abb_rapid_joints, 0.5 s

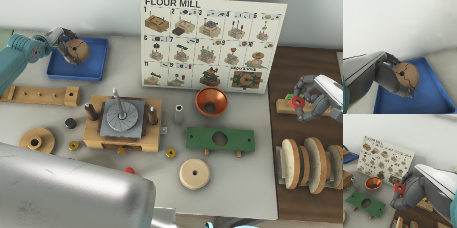R joints 60 99 -65 109 114 -40 10, 409 -414 258, -1 47 -88, 100 -1 -1, 18, tips 17 23 107, 17 68 108, 7 45 65. L joints 59 27 -61 48 56 -34 42, 672 233 56, 11 -40 -91, -97 -26 0, 83, tips 15 3 125, 24 -95 126, 6 -95 125. Torso joints 407. Base. Camera 58 -125 918, 42 1 -91, 6 -100 2
T_ROB_R: MoveAbsJ [59.7,99.1,-64.7,109.3,114.3,-40.2,9.7], vmax, fine, tool0;
T_ROB_R: g_MoveTo 18.0;
T_ROB_R: Set_thumb [16.9,23.3,106.7];
T_ROB_R: Set_index [17.5,67.9,108.2];
T_ROB_R: Set_middle [6.5,44.7,64.9];
T_ROB_L: MoveAbsJ [58.8,26.6,-60.9,48.3,55.8,-34.5,42.5], vmax, fine, tool0;
T_ROB_L: g_MoveTo 82.6;
T_ROB_L: Set_thumb [15.3,2.6,124.7];
T_ROB_L: Set_index [23.7,-95.1,125.6];
T_ROB_L: Set_middle [5.8,-94.9,125.1];
Set_torso [406.8];
Set_base [0.0,0.0,0.0];

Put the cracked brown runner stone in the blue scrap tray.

T_ROB_R: MoveAbsJ [59.7,99.2,-64.8,109.4,114.3,-40.1,9.7], vmax, fine, tool0;
T_ROB_R: g_MoveTo 14.7;
T_ROB_R: Set_thumb [16.4,24.5,105.9];
T_ROB_R: Set_index [18.1,63.8,106.9];
T_ROB_R: Set_middle [6.5,44.7,65.0];
T_ROB_L: MoveAbsJ [57.5,22.3,-60.1,39.0,60.1,-29.5,34.7], vmax, fine, tool0;
T_ROB_L: g_MoveTo 63.5;
T_ROB_L: Set_thumb [15.3,-4.4,125.7];
T_ROB_L: Set_index [23.7,-92.1,125.6];
T_ROB_L: Set_middle [5.8,-90.9,125.1];
Set_base [-0.2,0.1,0.0];
